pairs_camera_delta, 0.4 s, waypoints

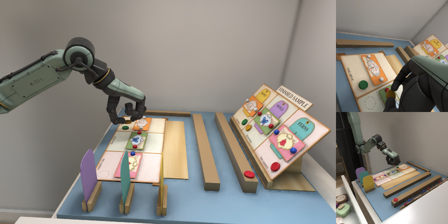R -127 36 731, -1 92 38, 86 -19 47, 8, tips 23 36 129, 24 73 131, 8 54 76, -13 52 68. Camera 378, 4 -93 -37

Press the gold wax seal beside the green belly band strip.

position x=-23 y=+18 z=+21 rotation rx=+0.3 ry=-0.3 rz=+0.3 grip=-8 thumb thumb_x=+0 thumb_y=+7 thumb_z=-3 index index_x=+2 index_y=-8 index_z=-4 middle middle_x=+0 middle_y=-1 middle_z=+1 ring ring_x=+0 ring_y=+0 ring_z=+0
